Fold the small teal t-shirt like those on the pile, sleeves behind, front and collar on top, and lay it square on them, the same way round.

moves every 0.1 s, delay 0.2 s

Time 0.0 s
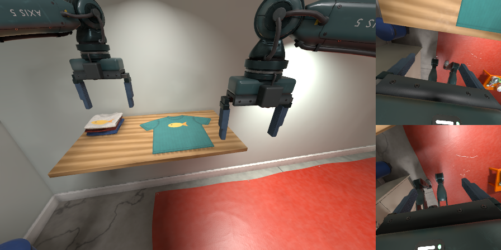C529 R536546317501600500600499509110e602501284 L443538347501600500599499510110e413497280 E494529

hold
B503499500
B510498501
B519496502
B529493503
B537491504
B545490505
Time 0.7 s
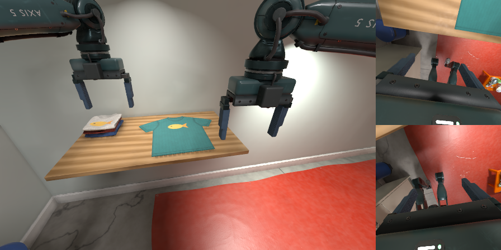C529 R536546317501600500600499509110e601501283 L443538347501600500599499510110e413497278 E494529

B552488506
B557487506
B560486507
B563485507
B565485507
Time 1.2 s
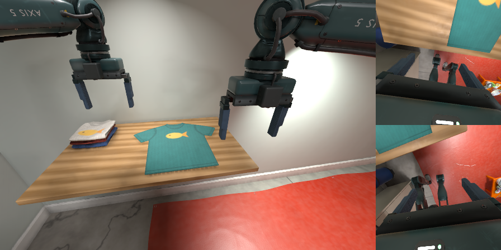C529 R536546317501600500600499509110e601501281 L443538347501600500599499510110e412497276 E494529

B565485507
B563486507
B560487507
B555487506
B549488505
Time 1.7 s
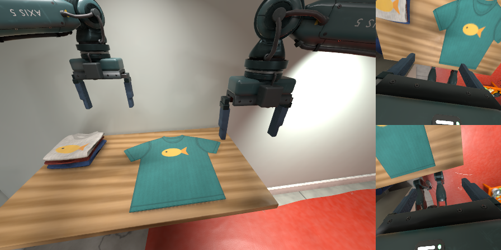C529 R536546317501600500600499509110e601501281 L443538347501600500599499510110e412497276 E494529

B543490504
B536492504
B527494503
B517496502
B508498501
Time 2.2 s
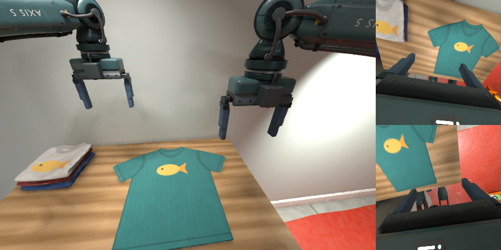C529 R536546317501600500600499509110e601501282 L443538347501600500599499510110e413497278 E494529

hold
hold
hold
hold
hold
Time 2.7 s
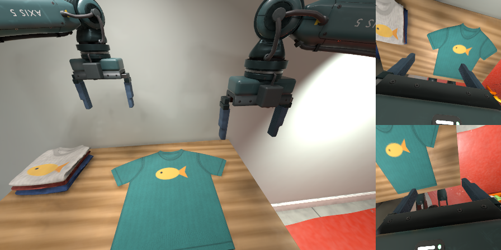C529 R536546317501600500600499509110e602501285 L443538347501600500599499510110e413497280 E494529

E505512
E515538
E527568
E535588
E535589
E527568
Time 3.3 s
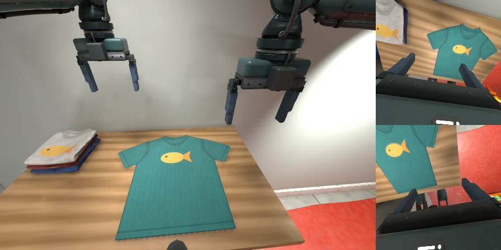C536 R540543316501600500600499504110e604498280 L450535351501600500600499505110e416494285 E497537

hold
hold
hold
hold
hold
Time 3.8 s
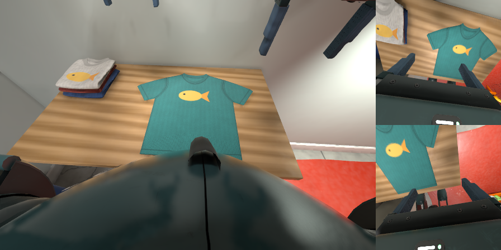C556 R552536314501600500600499491110e610492270 L467528361501600500600499492110e424487300 E505556

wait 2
R497506495500500500494 L511506504502500500494
R493513489500499500484 L523512509505500500484
R490520485 L532518513506500500500
R488523483500500500487 L537522514507499499490
R487525482 L539525514508499499500
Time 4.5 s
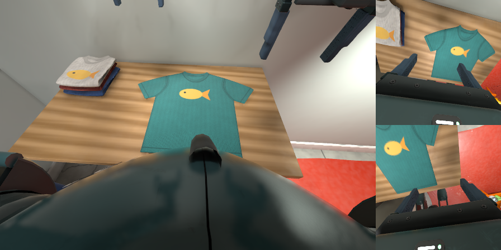C556 R551539312501600500600499491099e611492270 L472530363501600504600500491096e427487302 E505556

R487525483500499501491e499501502 L538525514508500500491e525506508
R487526484 L537527512507500500500e526507507
R486526485500499500493 L536528511507500499492e525510508
R486527487 L535529510506500499500e524512508
R486527488500500500493 L533529508505500499493e525513508
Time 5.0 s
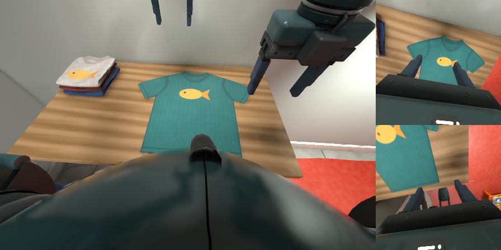C556 R544552302500600500600500492077e611493271 L493544371501599517600501492077e440491307 E505556

R486528489 L532531507505500499500
R486528490500500501493 L531533507505500499494
R486529491 L531534506504500500500
R486529491500500500494 L530535505504500500494
R485529492e481503519 L529536504504500499500
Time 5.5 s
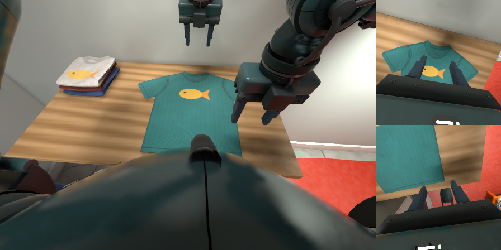C556 R536568296500600500600500493057e606495278 L511561375502596527600500493057e454500311 E505556

R485529493500500500496e479503519 L527537504504500499496e523529505
R487527494 L524535503e520531504
R488523496 L521531501502500500500e518529502
R491518497 L515523500502500500500e512522501
R494512498 L510516500
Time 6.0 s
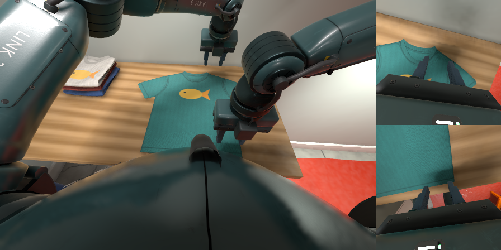C556 R528584291501600500600499493047e596497289 L527581377502595532600500493047e468515313 E505556

R497506499 L505508501
hold
hold
hold
hold
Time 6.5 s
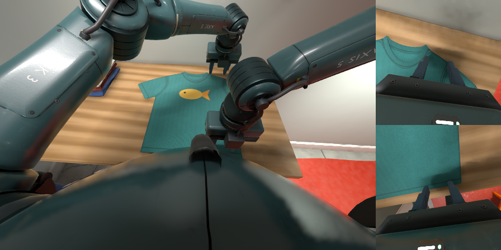C556 R525590290500600500600500493047e591499293 L532589378502594534600500493047e473522313 E505556

R499502500 L499501499
R499504500 L498503498
R498507500 L497505498
R498508499 L497506498
R499509499 L498506498e495504502
R499509500 L498507499e495508503
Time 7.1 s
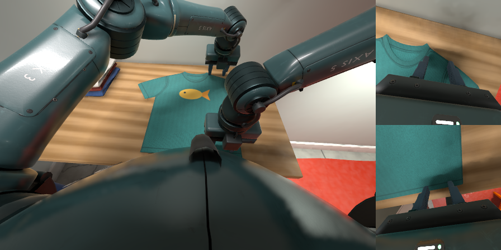C556 R525592290500600500600500493047e590500294 L531591377502594534600500493047e471522314 E505556

R499509500 L499508499
R500508500 L500507500
R500506500 L501506500
R500504500 L500504500
R500502500500500500497 L500502500
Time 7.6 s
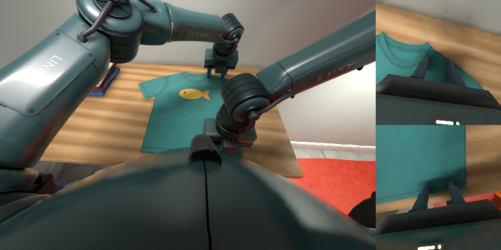C556 R524596290500600500600500493047e588503296 L530594376502594534600500493047e470524315 E505556

L500501500500500500497
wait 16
L500501500
L500502500
hold
hold
hold
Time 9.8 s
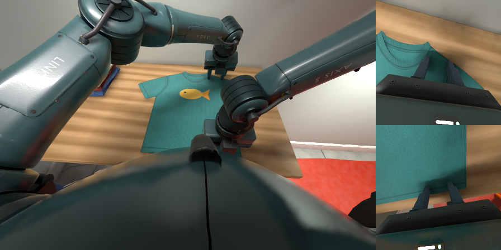C556 R524597290500600500600500493044e588503297 L530595377502594534600500493044e470525315 E505556

R500501500500500500493 L500502500500500500493
hold
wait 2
R501501500500500500494 L499502500500500500494
hold
L500502501
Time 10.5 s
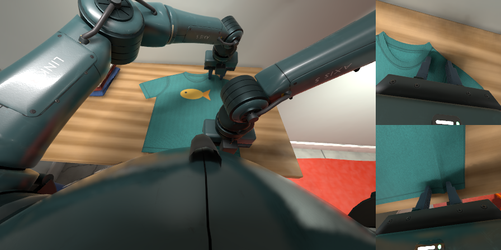C556 R524597290500600500600500493037e588503297 L530595376502594534600500493037e470525315 E505556

hold
R500501500500500500494 L500502500500500500494
hold
hold
hold
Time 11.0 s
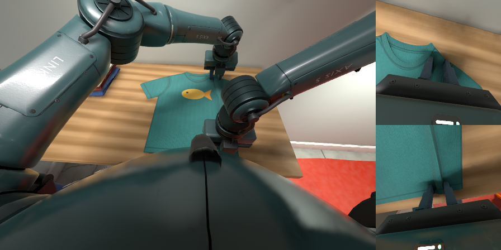C556 R524597290500600500600500493025e588503297 L530595376502594534600500493025e470525315 E505556

R500501500500500500493 L500502500500500500493
hold
hold
hold
R501501500500500500494 L500502501499500500494
hold
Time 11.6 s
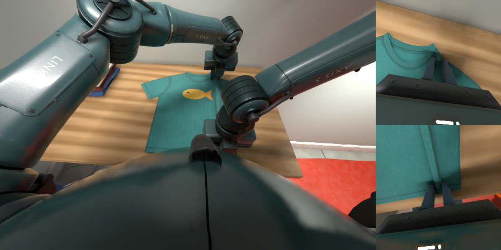C556 R524597290500600500600500493019e588503297 L530595376502594535600500493019e470525315 E505556

hold
hold
R500501500500500500493 L500502500500500500494
R500501500500500500493 L500502500500500500494
hold
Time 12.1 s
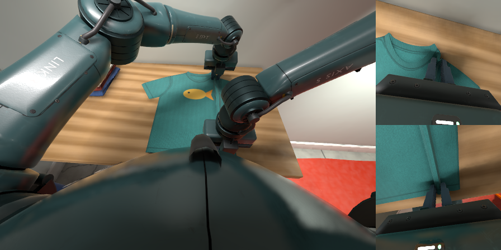C556 R524597290500600500600500493009e588503297 L530595377503594534600500493009e470525315 E505556

hold
hold
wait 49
R500494500 L500494500
R499486500 L499486500
R497479499 L497478501
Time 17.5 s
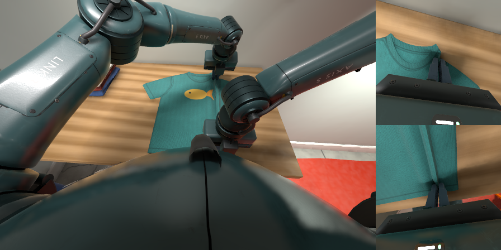C556 R524596290500600500600500493005e588503296 L530595376502594534600500493005e470525315 E505556

R495474499 L495474501
R492472500499500502500e504487491 L492473501500500501500
R489473501499500504500e505489491 L489473502501500502500
R487474501500500506500e505492492 L487474502501500503500
R485475500501500507500e505494493 L485475501500500504500
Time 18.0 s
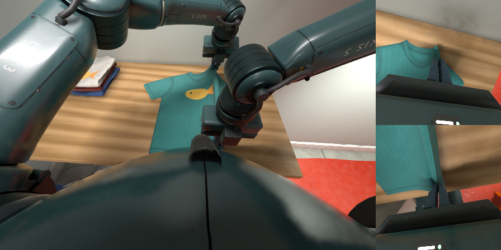C556 R521584290498600500600502493005e590498292 L527582377502594534600501493005e467518315 E505556

R484476500500500507500e502495494 L483476502500500504500
R482478501500500506500 L482478502500500504500
R480479501500500506500 L480479502500500504500
R478479501500500507500 L479480502500500504500
R477481501500500507500 L477481503500500504500
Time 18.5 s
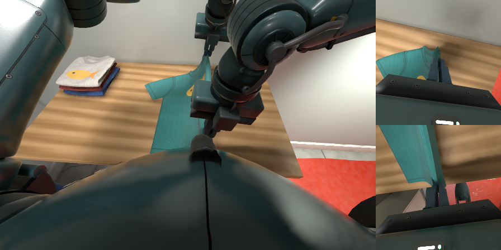C556 R512570291486599501599514493005e592494289 L518569378495594535599508493005e462510314 E505556

R476484501500500507500 L476484503500500504500
R475486501501500507500 L475486502501500503500
R475488502501500507500 L475488502501500503500
R476490501500500506500e488496503 L476490502
R479493501500500505500 L479493502500500502500
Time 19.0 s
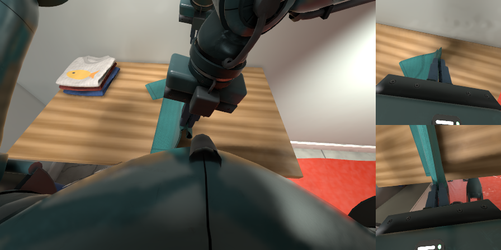C556 R499561292473596502596527493005e587492290 L505559379489593535599515492005e453503313 E505556

R483495501500500504500 L483495501
R489497501500500503500 L489498501
R494499500 L495500501500500501500
hold
L500499500
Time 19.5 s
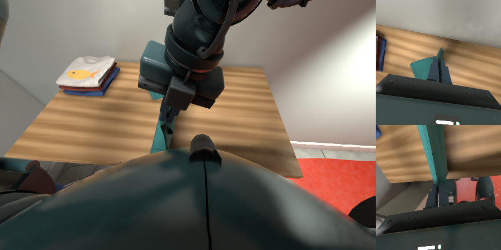C556 R490558292466594503594534493005e582491292 L496556379487593535598517492005e445500312 E505556

hold
L500500500
hold
hold
hold
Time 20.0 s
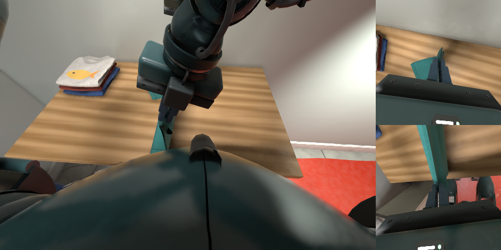C556 R490558292466594503594534493005e581491292 L495556379486593535598518493005e445500312 E505556

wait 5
R504504500 L504504500
R508509499 L508509500
R511514499 L511514499e510503501
R513516499 L513516499
R515517500 L515516499
R515517500 L515517499
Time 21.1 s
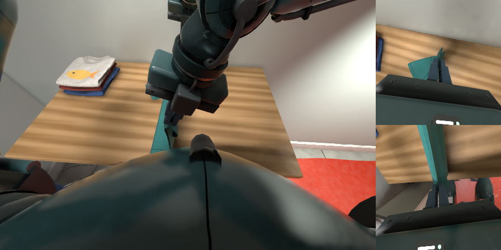C556 R493561292466594503594534493005e584493292 L498560379486593535598518493005e448501312 E505556

R515516499 L514517499
R515516499 L515516499
R515516499e511504496 L515516499
R515517499 L516516499
R515516499 L516515499
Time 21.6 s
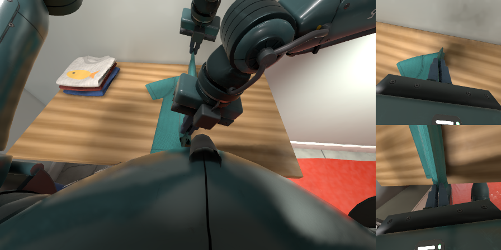C556 R501571292466594502594534493005e591498292 L507569379486593535598518493005e456506314 E505556

R516516500 L515515499
R516516500 L515516499
R516516499 L516515499
R517515499 L516515499
R517515499501500499500 L516515499
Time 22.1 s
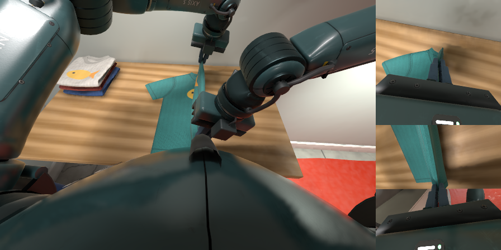C556 R509579291466594502594534493005e598502290 L515578378486592535598518493005e464513314 E505556

R517515500 L517515499
R517514499 L517514499
R518514499e514507491 L518513499500500499500
R518514499500501499500 L518513499
R516512499500500498500 L516512499500500498500
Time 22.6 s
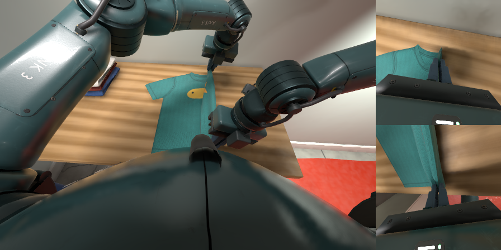C556 R519588290466594502594534494005e607508286 L524586377486593535598518493005e474521313 E505556

R515510499500500498500 L514510499
R511507500500500498500 L510507500501500498500
R508505500500500498500 L508505500
L504502500500500499500
hold
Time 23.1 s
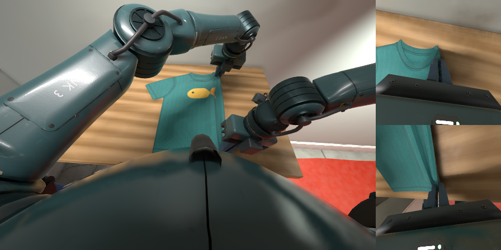C556 R527594290468595503595532494005e612511282 L533592377489593535599515493005e482529310 E505556

R500500500
hold
R500500500500500500511 L500500501500500500511
hold
hold
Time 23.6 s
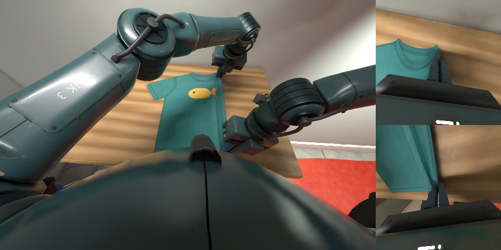C556 R528594290469595503595531493005e613511282 L534593377490593535599514493006e483530309 E505556

hold
R501500500499500499507 L500500500500500499506
R504501500499500495500 L504501500499500495500
R508501499500500490503 L508501499499500490504
R510500499499500488500 L511501498499500488500e481499509
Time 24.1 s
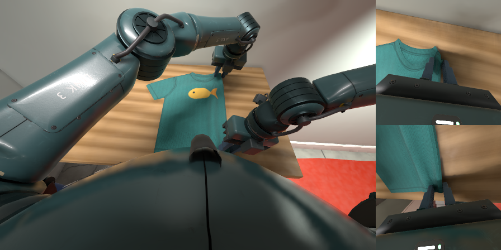C556 R528594290471596502595529493023e612511282 L534593377491593535599512493022e483530309 E505556

R510499499499500487500 L511499499499500489500e485499506
R508498499499500489500 L509498500499500490500e489499506
R507496499499500491504 L507496500500500492504e489496504
R505493500500500492500 L506494499500500493500e491495504
R504490500500500493504 L503489499499500495504
